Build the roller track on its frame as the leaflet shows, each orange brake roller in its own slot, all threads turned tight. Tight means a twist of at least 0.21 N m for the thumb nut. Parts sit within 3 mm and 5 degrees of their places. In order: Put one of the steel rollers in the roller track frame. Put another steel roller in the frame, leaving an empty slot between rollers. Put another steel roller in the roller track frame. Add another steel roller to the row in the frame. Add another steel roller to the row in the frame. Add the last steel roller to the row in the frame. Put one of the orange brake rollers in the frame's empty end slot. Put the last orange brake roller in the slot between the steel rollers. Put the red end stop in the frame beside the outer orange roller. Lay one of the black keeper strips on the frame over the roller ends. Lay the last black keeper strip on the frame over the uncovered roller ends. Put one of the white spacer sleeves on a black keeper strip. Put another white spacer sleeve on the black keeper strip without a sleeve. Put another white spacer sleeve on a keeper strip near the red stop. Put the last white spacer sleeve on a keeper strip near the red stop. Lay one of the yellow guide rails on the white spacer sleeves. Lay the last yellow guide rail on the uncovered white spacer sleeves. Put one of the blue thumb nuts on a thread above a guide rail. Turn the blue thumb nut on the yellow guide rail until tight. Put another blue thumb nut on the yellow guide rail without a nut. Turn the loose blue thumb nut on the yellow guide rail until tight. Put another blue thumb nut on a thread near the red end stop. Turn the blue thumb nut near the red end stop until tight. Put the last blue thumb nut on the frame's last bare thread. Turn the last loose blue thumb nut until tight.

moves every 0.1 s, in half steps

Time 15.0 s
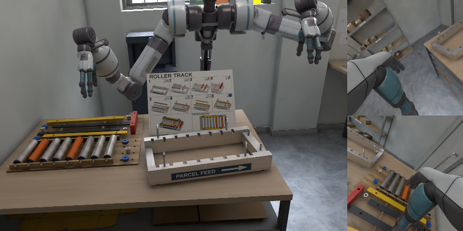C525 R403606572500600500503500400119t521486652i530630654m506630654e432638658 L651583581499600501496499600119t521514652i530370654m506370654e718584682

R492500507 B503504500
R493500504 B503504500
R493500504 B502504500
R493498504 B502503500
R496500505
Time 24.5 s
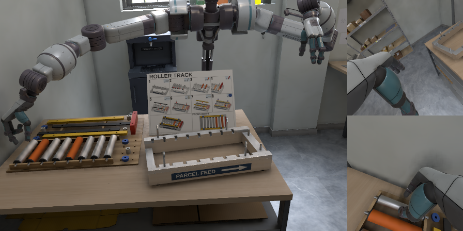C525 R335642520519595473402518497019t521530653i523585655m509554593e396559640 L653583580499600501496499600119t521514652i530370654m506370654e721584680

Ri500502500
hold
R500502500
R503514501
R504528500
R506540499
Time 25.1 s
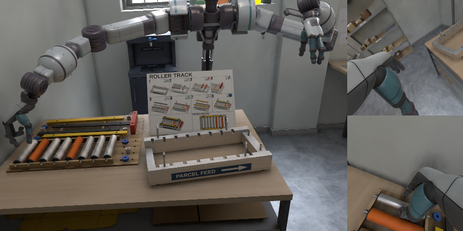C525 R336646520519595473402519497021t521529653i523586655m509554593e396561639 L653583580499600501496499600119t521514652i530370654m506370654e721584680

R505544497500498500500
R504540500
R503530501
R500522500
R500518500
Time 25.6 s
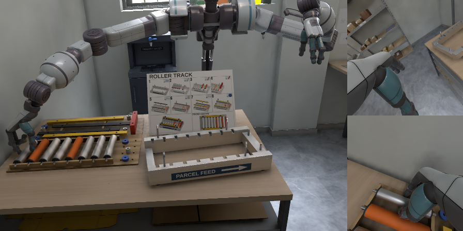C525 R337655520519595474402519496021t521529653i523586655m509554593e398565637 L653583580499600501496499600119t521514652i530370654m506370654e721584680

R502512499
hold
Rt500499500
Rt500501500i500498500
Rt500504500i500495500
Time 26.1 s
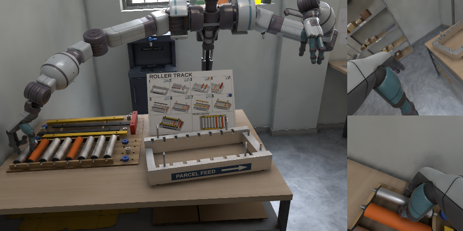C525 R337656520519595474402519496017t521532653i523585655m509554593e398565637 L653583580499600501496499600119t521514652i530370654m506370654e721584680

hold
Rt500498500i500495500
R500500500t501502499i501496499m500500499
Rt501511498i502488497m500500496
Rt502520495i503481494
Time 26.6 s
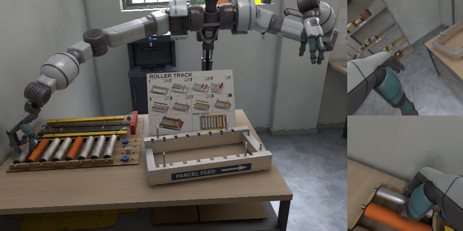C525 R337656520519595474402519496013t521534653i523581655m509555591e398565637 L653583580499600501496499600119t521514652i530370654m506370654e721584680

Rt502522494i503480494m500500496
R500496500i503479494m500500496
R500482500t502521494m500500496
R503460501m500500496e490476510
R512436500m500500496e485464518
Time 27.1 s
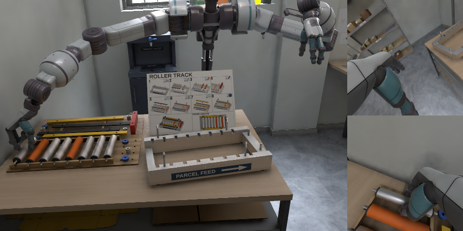C525 R338651520519595474402518496012t521535653i523581655m509555585e397563638 L653583580499600501496499600119t521514652i530370654m506370654e721584680

R530422500
R563436498501498502500m500500496
R593460495
R610478492501498502500
R610480492501498502500m500501498
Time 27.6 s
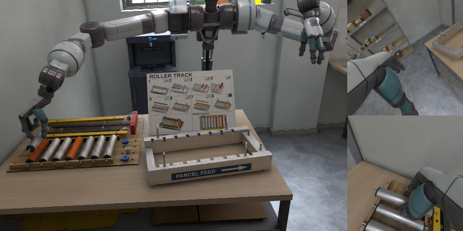C525 R358638519517595473401516495012t521535653i523581655m509555580e393556646 L653583580499600501496499600119t521514652i530370654m506370654e721584680

R612480491501498502500e497488506
R610478492501498502500e500486496
R610478492501498502500
R611480494501496502500
R612480491501496502500
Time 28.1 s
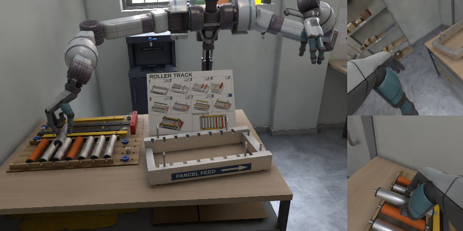C525 R387632517514595473401513493013t521535653i523581655m509556579e392554646 L653583580499600501496499600119t521514652i530370654m506370654e721584680

R610480492502498504500
R612480491e515496469
R613478490501498502500e516492466
R612478491501496502500e518494463
R613482493502496504500e522498458
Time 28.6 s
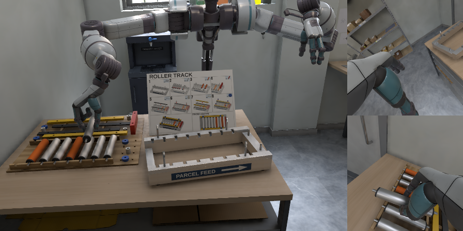C525 R416627515511596473401509491013t521535653i523581655m509556579e396554639 L653583580499600501496499600119t521514652i530370654m506370654e721584680

R610478492e524496457
R613482493501498502500e529498450
R613488493502498504500e533502448
R613486490502498504500e539502442
R612490491502498504500e540502444
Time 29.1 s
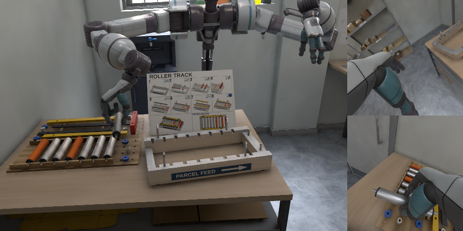C525 R445623512509596473401506490013t521535653i523581655m509556579e404553626 L653583580499600501496499600119t521514652i530370654m506370654e721584680

R613496493e545504441
R611496494499498503500e550504438
R611498494500498504500e553504439
R611500494500498504500e558506439
R612496491499498503500e562504438
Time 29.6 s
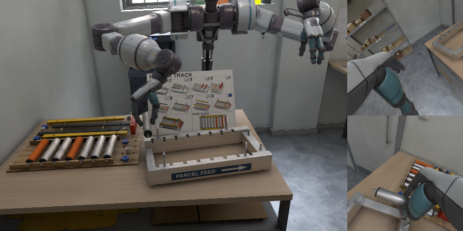C525 R474622510506596473401503489013t521535653i523581655m509556579e417555610 L653583580499600501496499600119t521514652i530370654m506370654e721584680

R613498493499498503500e567506440
R613500493502498504500e572508440
R613498493502498504500e576506442
R611502494499498503500e578506446
R613498493499498503500e581504448
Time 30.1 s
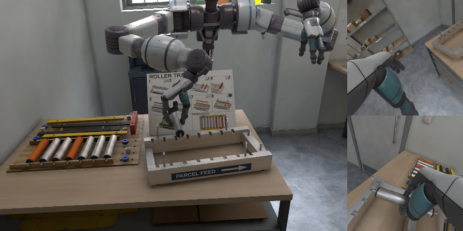C525 R504622508504596473401500487013t521535653i523581655m509556579e436556594 L653583580499600501496499600119t521514652i530370654m506370654e721584680

R611498494500498504500t504521494e587506450
R611500494500498504500e589508454
R613498493499496503500e590506457
R611498494499498503500e593506462
R611498494499498503500e597504465
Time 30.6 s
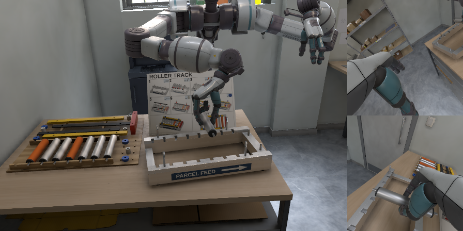C525 R533622506501596473401497485013t521535653i523581655m509556579e460558582 L653583580499600501496499600119t521514652i530370654m506370654e721584680

R609502495497498504500e600504470
R602512494497498504500e596510475
R575528495e574518485
R545552498e547530495
R518562499e523534501
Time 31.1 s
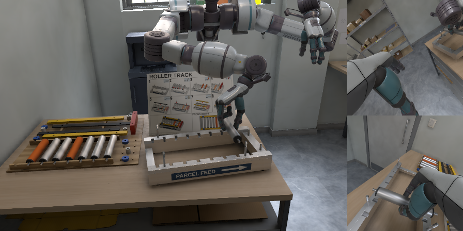C525 R553631505499596472401495484013t522535653i523581655m509556579e482562577 L654583580499600501496499600119t521514652i530370654m506370654e721584680

R502560499e511530503
R496556502e504528503
R498544501
R501526502
hold
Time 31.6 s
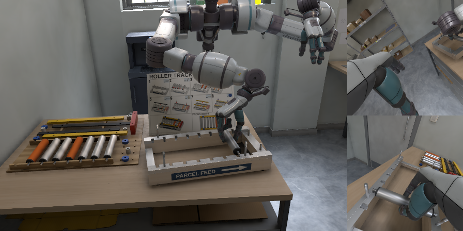C525 R553642505500596472401495484013t522535653i523581655m509556579e484569577 L653583580499600501496499600119t521514652i530370654m506370654e721584680

hold
hold
hold
hold
R497506499
R496514500498498501500
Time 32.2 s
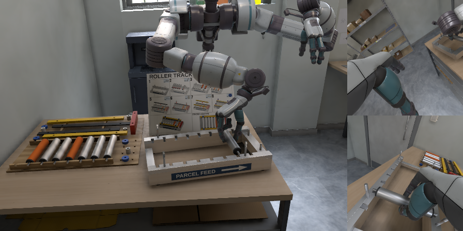C525 R553642505500596472401495484013t522535653i523581655m509556579e483569577 L653583580499600501496499600119t521514652i530370654m506370654e721584680

R496518500
R498516501
R500516500
R501516502
hold
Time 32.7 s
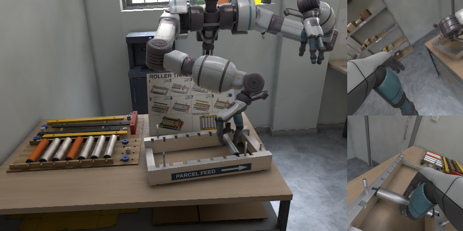C525 R553647505500596471402495483013t522535653i523581655m509556579e484572578 L653583580499600501496499600119t521514652i530370654m506370654e721584680

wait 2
R500500500t501511497i501489497
Rt499500500i500499500
R500500500t500499500i500501500
hold
Rt501500500i500501500
Rt500499500
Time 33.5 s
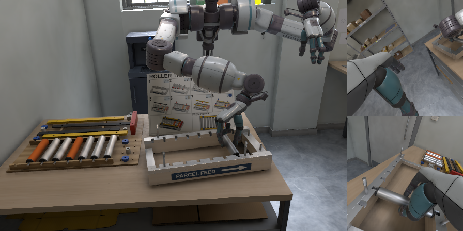C525 R553647505500596471402495483016t521533653i523583655m509556579e484572578 L653583580499600501496499600119t521514652i530370654m506370654e721584680

Rt500496500i499504500
Rt500496500
Rm500499502
Rt500499500m500499507
R500492500m500498509
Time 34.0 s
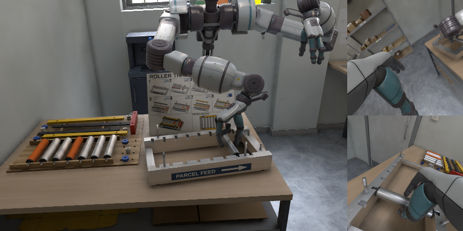C525 R553647505500596471402495483021t521529653i522587655m509555581e484572578 L653583580499600501496499600119t521514652i530370654m506370654e721584680

R500480500m500499509
R500460500m500500507e495474496
R500440500m500500503e493464495
R500426500m500501502e493460495
R500422500m500501502e493460495
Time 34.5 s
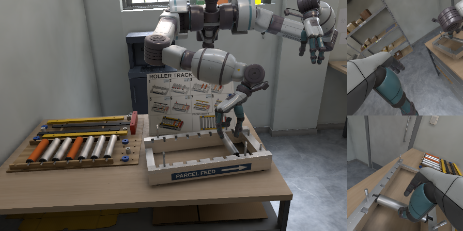C525 R552635505500596471402495483021t521529653i522587655m509554591e482565577 L653583580499600501496499600119t521514652i530370654m506370654e721584680

R502428499e495462496
R502444499
R500468500
R500488500
hold
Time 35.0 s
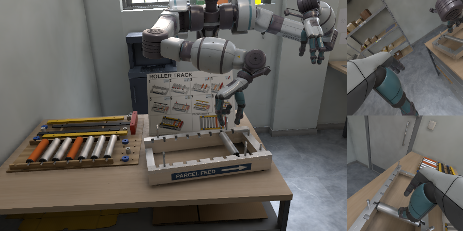C525 R553623505500596471402495483022t521529653i522587655m509555593e481559577 L653583580499600501496499600119t521514652i530370654m506370654e721584680

R499500498501500502500
hold
hold
Re501486497
Re503464496
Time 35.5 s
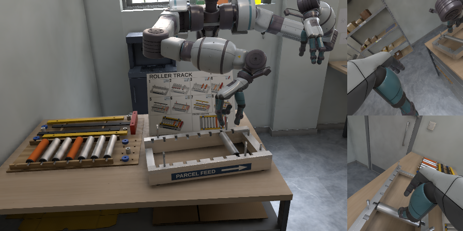C525 R552623505499596472402494483022t521529653i522587655m509555593e481558576 L653583580499600501496499600119t521514652i530370654m506370654e721584680

Re509448495
R502496499e510442497
Re510444497
R500498500e512452498
Re504472500
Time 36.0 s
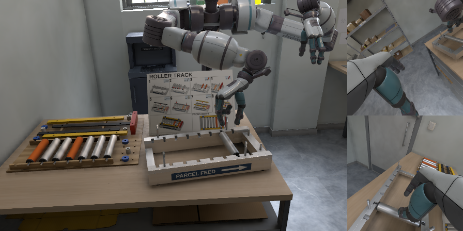C525 R553624505499596472402494483022t521529653i522587655m509555593e484545575 L653583580499600501496499600119t521514652i530370654m506370654e721584680

hold
hold
hold
hold
R480500502t500501500i500497500
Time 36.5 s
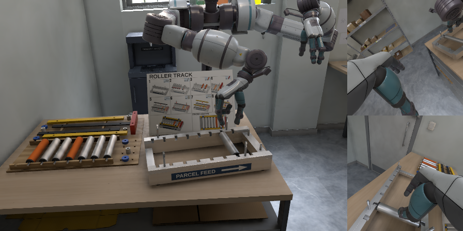C525 R552623505499596472402494483022t521529653i522587655m509555593e484543575 L653583580499600501496499600119t521514652i530370654m506370654e721584680

R456500504502502499500t500500501i500498499
R427500504504502498500t500506499i501493498m500500499e439492513
R408500507504502500500t500501500i500498500m499500500e424488519
R395498508504502500500t500502499i500501500e415488524
R391502510505502502500t501507499i501495499m500500498e412492526
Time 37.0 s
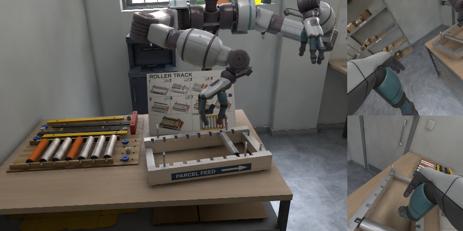C525 R533623507499597474401495484017t521531653i523583654m508555593e467542579 L653583580499600500496499600119t521514652i530370654m506370654e721584680

R390498508505502502500t500500501i500501500m500500501e413490529
R390500508505502502500t500501500i500499500m500499500e416492535
R391498505504504500500t499497501i499503501m500500501e420490537
R390500508506504499500e424492540
R391504510e425498541
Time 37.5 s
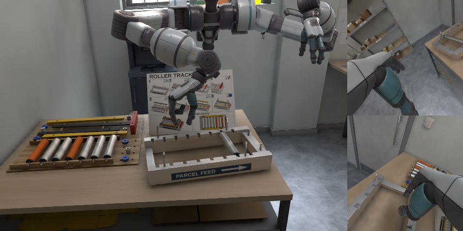C525 R504624509498598479401495487016t521532653i523583655m508554593e445540589 L653583580499600501496499600119t521514652i530370654m506370654e721584680

R391496505504502500500e427492545
R390502508505502502500e433496544
R390500508505502502500e434496546
R390498508504502500500e436494549
R390502508504504500500e440500549
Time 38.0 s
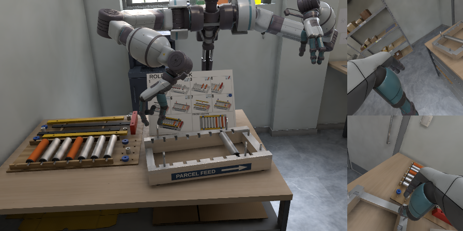C525 R475624511498599484401496488016t521532654i523583655m509554593e427538601 L653583580499600501496499600119t521514652i530370654m506370654e721584680

R390498508503504501500e445500549
R390506508505502502500e450502546
R392510507504502500500e453504547
R392512507504502500500e458504544
R390516508503504501500e461506542
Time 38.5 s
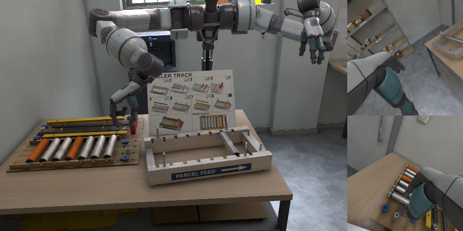C525 R446625513497599488401496490016t521532654i523583655m509554593e413539614 L653583580499600500496500600119t521514652i530370654m506370654e721584680

R391518510503504501500e463510541
R393518509503502501500e467510539
R393520509504502500500e470510537
R392520507505502502500e476510531
R392520507e478510530
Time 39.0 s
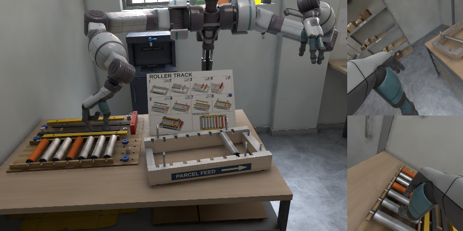C525 R417630516497600493400496492016t521532654i523583655m509554593e405541624 L653583580499600500496500600119t521514652i530370654m506370654e721584680

R394520506503502501500e480510529
R393520509503504501500e482512526
R393522509503502501500e485510522
R392518507503502501500
R393520509503502501500
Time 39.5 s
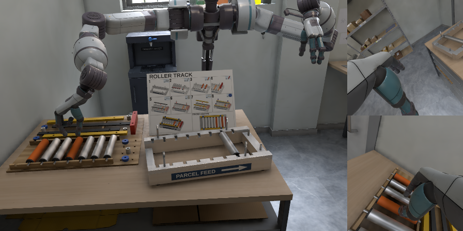C525 R388636518497600497400497494016t521532654i523583655m509554593e401544630 L653583580499600500496500600119t521514652i530370654m506370654e721584680

R395522508503502501500
R399524508503502501500e499512498
R410528506503502501500e504510491
R442536502
R476540502
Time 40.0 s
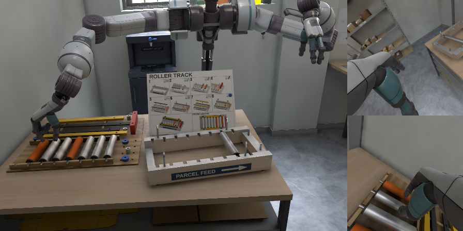C525 R364643520498600500400498496016t521532654i523584655m509554593e401548630 L653583580499600500496499600119t521514652i530370654m506370654e721584680

R497526499499500503500
R502508499
hold
hold
R502516499
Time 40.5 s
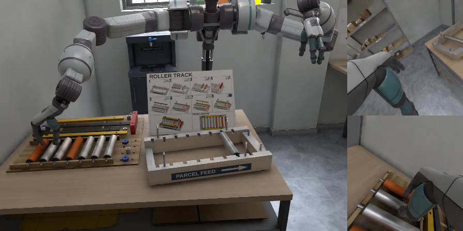C525 R364647520496600500400496496016t521532654i523584655m509554593e402550629 L653583580499600501496499600119t521514652i530370654m506370654e721584680

R502532499
R502538499
R499530498
R500526500
R501522502
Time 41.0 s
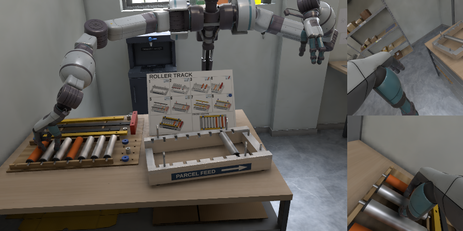C525 R364655520496600500400496496015t521533653i523584655m509554593e403553627 L653583580499600501496499600119t521514652i530370654m506370654e721584680

R501514502
hold
Rt500497500
Rt500502499i500497499
Rt501511498i502489498m500500497
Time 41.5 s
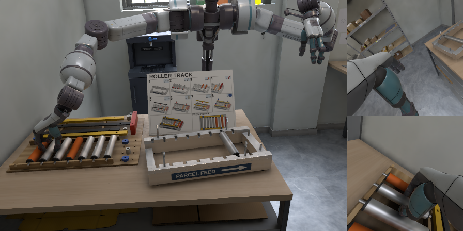C525 R364656520497600500400496496013t522535653i523584655m509554593e403554626 L654583580499600501496499600119t521514652i530370654m506370654e721584680

Rt502519495i503481495m500499496
Rt502521494i504478494m500500496
R500502500m500500496
R500490500m500500496
R502470499m500500496e495480507
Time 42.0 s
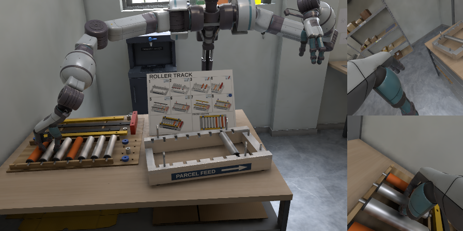C525 R364655520496600500400496496011t522537653i524582655m509554586e403554627 L653583580499600501496499600119t521514652i530370654m506370654e721584680

R506440499m500500496e490468515
R520418498e487464518
R551428497t502521494m500500496e492470511
R586450489500498500500e500476500
R602468487e507484487
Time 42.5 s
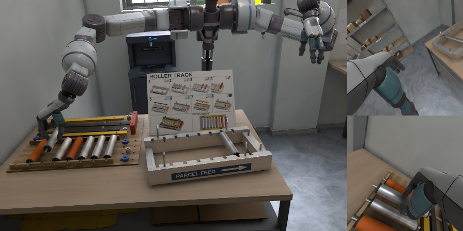C525 R374639519496600499400496495011t521537653i524582655m509554580e401546630 L653583580499600500496500600119t521514652i530370654m506370654e721584680

R606472485503498501500i502479494m500501498e513482482
R609472486503496501500
R609470486
R608472489502498499500
R608472489502498499500e524484469
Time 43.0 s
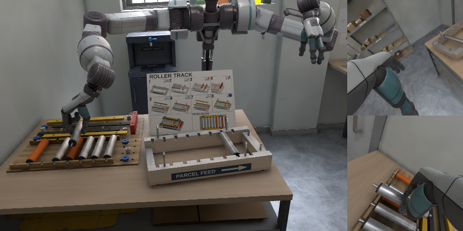C525 R402632516495600499400495493012t521537653i523582655m509555579e404543625 L653583580499600501496499600119t521514652i530370654m506370654e721584680

R609474486e527480467
R609474486502498499500e532482462
R609474486e533486461
R609474486502498499500e537488459
R610480488502496499500e541490455
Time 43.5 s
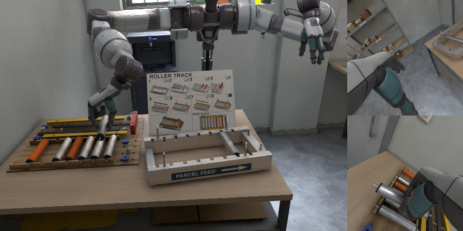C525 R430625512495600499401495491012t521537653i523582655m509555579e413539615 L653583580499600501496499600119t521514652i530370654m506370654e721584680

R609482486e544490455
R610490488500498500500e547494453
R610490488500498500500e553494450
R610496488e557498450
R610496488500498500500e560500451
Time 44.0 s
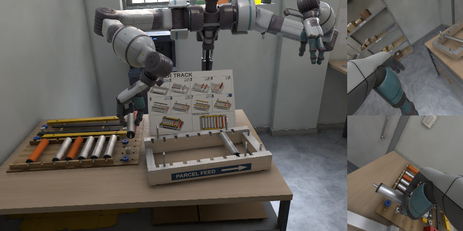C525 R459622509495600499401495489012t521537653i523582655m509555579e426537602 L653583580499600501496499600119t521514652i530370654m506370654e721584680

R610498488500496500500e564500451
R610502488e567504452
R610498488502498499500e571504452
R610498488e573504455
R610498488500498500500t503521494e575504459
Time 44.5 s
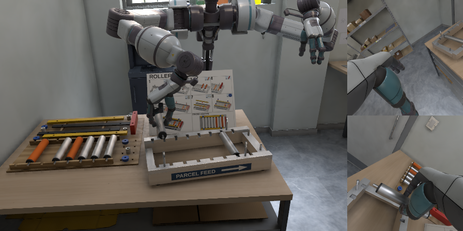C525 R488622505495600500401495487012t521537653i523582655m509555579e443538590 L653583580499600501496499600119t521514652i530370654m506370654e721584680

R610496488500496500500e579504461
R610498488e583508461
R610500488500498500500e584508465
R608504489498498501500e586510469
R601504488498496501500e583512473
